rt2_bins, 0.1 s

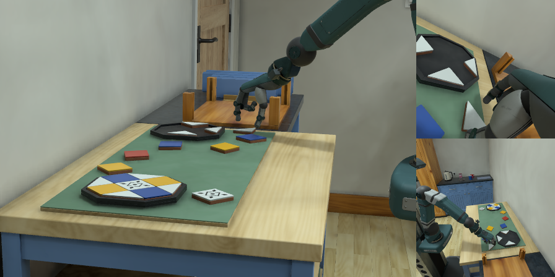R 563 -86 47, 14 7 -99, 94 -33 11, 33, tips 15 14 125, 15 80 125, 6 44 75. Camera -49 1632 408, 38 -90 -22, -92 -39 2

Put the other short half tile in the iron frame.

0 128 128 128 144 126 110 166 128 128 128 128 128 128 128 128 128
